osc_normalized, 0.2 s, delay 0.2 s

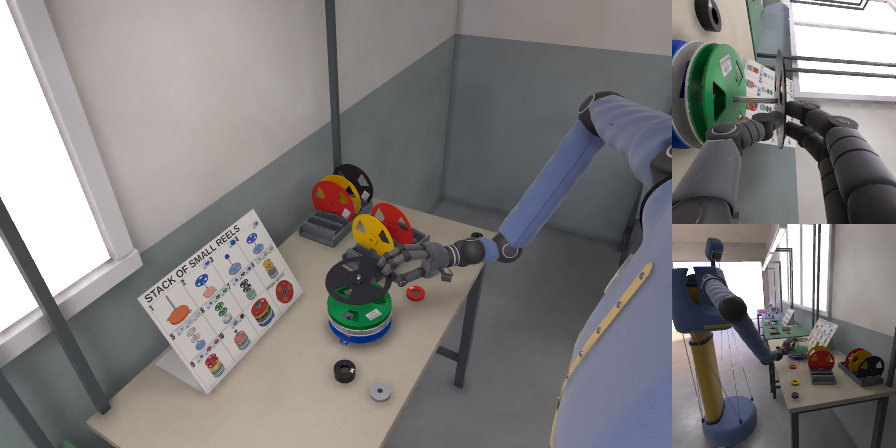R 646 -290 171, 64 77 6, -4 -5 100, 0, tips 0 -12 176, 15 9 178, -15 10 178. Base. Camera 208 611 1040, 45 -68 -58, -85 -52 -4

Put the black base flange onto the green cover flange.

[-0.003, 0.000, -0.002, 0.000, 0.000, 0.000, 0.77, 0.000, -0.050, 0.006, 0.000, 0.048, 0.005, 0.000, 0.043, 0.003, 0.000, 0.000, 0.000]
